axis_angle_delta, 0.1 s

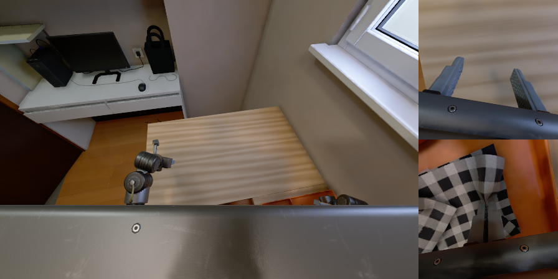R 186 -562 32, 0 -1 -100, 100 -4 0, 2. L 419 234 146, 42 -3 -91, -17 -98 -5, 70. Base. Head 0 58. Camera 119 0 844, 53 0 -85, 0 -100 0

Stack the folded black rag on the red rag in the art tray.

right position: -1.2 0.0 0.3; rotation: 0.37 0.85 -0.37 0.1; gripper: 0.4
left position: 0.0 0.0 0.0
base: 0.0 0.0 0.0
